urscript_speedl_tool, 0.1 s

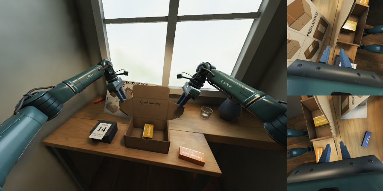R 202 288 453, -39 92 7, 17 0 99, 30. L -122 286 508, 39 92 -6, -16 1 -99, 30. Base. Camera 1429, 0 46 89, 100 0 0

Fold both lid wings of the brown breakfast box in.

speedl(in_tool([-0.001, 0.001, 0.047, 0.00, 0.00, 0.00]), a=5) # right
rq_move(185) # right
speedl(in_tool([-0.004, -0.001, 0.047, 0.00, 0.00, 0.00]), a=5) # left
rq_move(184) # left
set_base([0.000, 0.000, 0.00])
